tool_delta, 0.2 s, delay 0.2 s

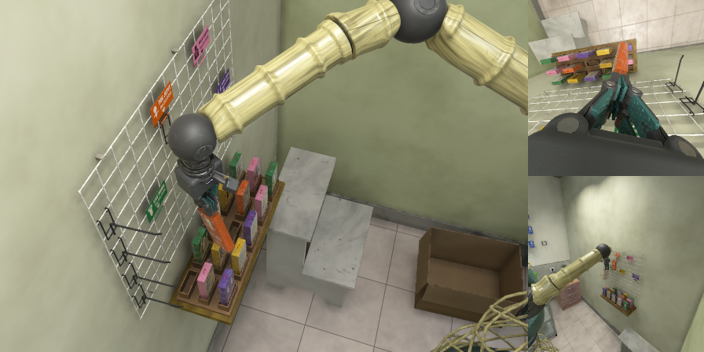R -127 876 628, 0 100 10, -69 7 -72, 0. Base. Camera 1301, 0 78 63, 100 0 0

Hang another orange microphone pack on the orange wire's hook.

R517455444483510422499 B500500500
